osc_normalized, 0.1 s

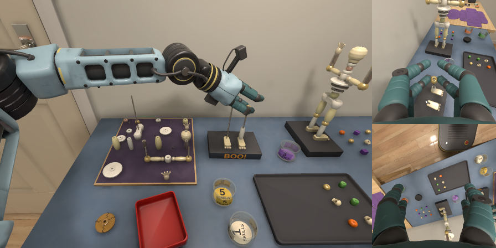R 381 -281 298, 0 0 -100, 0 100 0, 112, tips 19 -66 131, 19 66 131, -19 66 131, -19 -66 131. L 575 7 167, 49 -70 -52, -82 -58 0, 11, tips 19 14 131, 19 -14 131, -19 -14 131, -19 14 131. Base. Head 20 37. Camera 134 29 402, 75 27 -61, 34 -94 0

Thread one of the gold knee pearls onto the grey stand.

[0.000, 0.000, 0.000, 0.000, 0.000, 0.000, -1.00, 0.000, 0.000, 0.000, 0.000, 0.000, 0.000, 0.000, 0.000, 0.000, 0.000, 0.000, 0.000, -0.001, 0.003, -0.070, 0.000, 0.000, 0.000, 0.80, 0.000, 0.000, 0.000, 0.000, 0.000, 0.000, 0.000, 0.000, 0.000, 0.000, 0.000, 0.000, 0.000, 0.000, 0.000, 0.000, 0.000]
